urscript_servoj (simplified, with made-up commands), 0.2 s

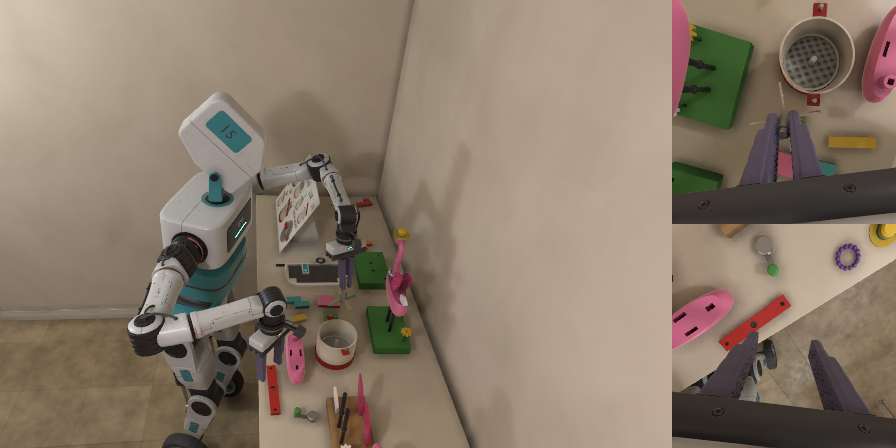R joints 118 76 -107 113 -80 97 -124, 385 -379 192, 0 0 -100, -34 -94 0, 62. L joints 111 15 -101 81 107 -77 17, 522 4 222, 14 -14 -98, -73 -68 0, 13. Torso joints 399. Base. Camera 650 -1255 1343, -12 81 -57, 97 22 11
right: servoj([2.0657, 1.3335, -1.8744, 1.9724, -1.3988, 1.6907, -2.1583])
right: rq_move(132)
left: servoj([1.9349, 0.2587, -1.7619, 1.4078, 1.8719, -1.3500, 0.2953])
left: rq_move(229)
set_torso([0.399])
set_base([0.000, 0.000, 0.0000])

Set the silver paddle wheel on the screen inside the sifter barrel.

right: servoj([2.0670, 1.3348, -1.8735, 1.9715, -1.3972, 1.6918, -2.1601])
left: servoj([1.8995, 0.1191, -1.7194, 1.2471, 1.8868, -1.3697, 0.1292])
left: rq_move(255)
